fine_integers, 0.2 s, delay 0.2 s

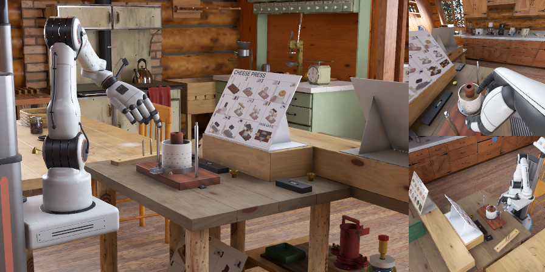R 484 184 204, 57 -4 -82, -6 -100 1, 46, tips 21 20 176, 21 113 178, 9 62 106, -14 57 94, -30 55 84. Base. Camera -691 -1715 567, 59 79 -18, 80 -60 0
48403,18417,20385,29693,-779,9282,4611,2089,1986,17610,2143,11293,17780,891,6162,10554,-1431,5674,9382,-3027,5532,8425,0,0,0

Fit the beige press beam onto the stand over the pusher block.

49768,29679,16352,30004,119,9237,4647,2104,1950,17612,2146,11312,17781,891,6139,10480,-1443,5760,9299,-3050,5613,8406,1,-7,1
